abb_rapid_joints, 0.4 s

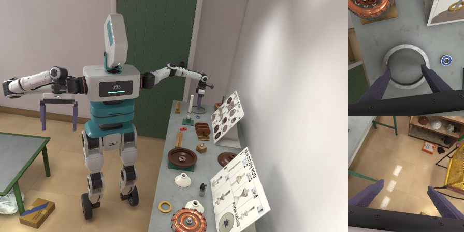R joints 114 71 -78 120 -88 106 -113, 424 -348 321, 39 -12 -91, -34 -94 -3, 128. L joints 89 129 -106 52 101 -77 -19, -90 786 46, 0 0 -100, 86 -51 0, 88. Torso joints 397. Base. Camera 1568 -385 1024, -76 43 -48, 44 89 11
T_ROB_R: MoveAbsJ [113.7,71.5,-78.1,120.2,-88.1,105.5,-113.0], vmax, fine, tool0;
T_ROB_R: g_MoveTo 128.0;
T_ROB_L: MoveAbsJ [89.2,128.6,-106.5,51.5,101.1,-77.3,-19.1], vmax, fine, tool0;
T_ROB_L: g_MoveTo 87.9;
Set_torso [397.1];
Set_base [0.0,0.0,0.0];

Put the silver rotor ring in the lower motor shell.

T_ROB_R: MoveAbsJ [113.7,71.5,-78.1,120.3,-88.1,105.5,-113.0], vmax, fine, tool0;
T_ROB_L: MoveAbsJ [94.0,127.8,-111.7,49.5,100.3,-74.6,-19.8], vmax, fine, tool0;
T_ROB_L: g_MoveTo 127.9;
